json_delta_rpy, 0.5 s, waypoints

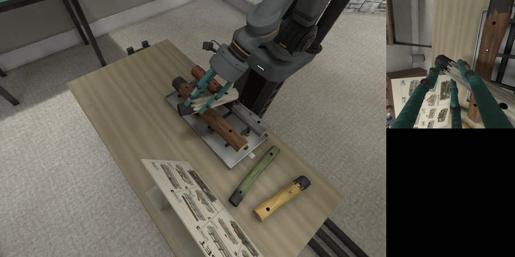R 500 100 203, 57 -15 -81, -61 -74 -29, 50. Base. Camera 771 395 714, -34 -38 -86, -78 63 4

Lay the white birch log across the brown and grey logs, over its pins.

{"arm": {"position": {"x": -66.0, "y": 49.3, "z": -9.4}, "rotation": {"roll": -0.1, "pitch": 2.1, "yaw": -16.5}, "grip": 0.32}, "base": {"forward": 0.0, "left": -0.1, "turn_left": 0.0}}
